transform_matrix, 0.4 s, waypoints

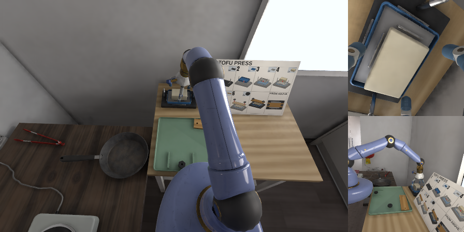R 672 141 75, 12 17 -98, 99 -3 12, 114, tips 0 -69 147, 55 31 147, -54 32 147. Base. Camera 12 153 773, 56 2 -83, 3 -100 0
matrix: 0.010 0.992 0.123 0.672 0.986 -0.030 0.167 0.141 0.169 0.119 -0.978 0.075; gripper: 0.114; thumb: 0.000 -0.069 0.147; index: 0.055 0.031 0.147; middle: -0.054 0.032 0.147
base: 0.000 0.000 0.000

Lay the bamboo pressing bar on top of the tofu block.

matrix: 0.014 0.989 0.146 0.653 0.988 -0.036 0.149 0.125 0.153 0.142 -0.978 0.134; gripper: 0.110; thumb: 0.000 -0.064 0.147; index: 0.055 0.032 0.147; middle: -0.055 0.032 0.147
